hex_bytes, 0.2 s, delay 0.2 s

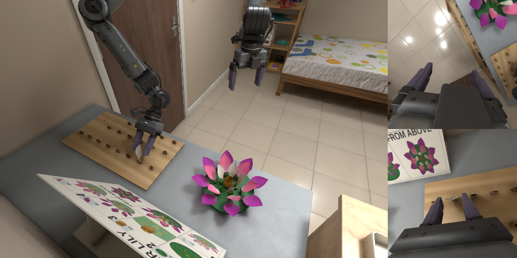R -215 552 492, -35 70 -62, -87 0 50, 46. L 180 351 628, 0 100 0, -97 0 -26, 94. Base. Camera 1421, -1 67 74, 100 2 0

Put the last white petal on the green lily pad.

8148027F07F75377EF834800800800800800800000800800800
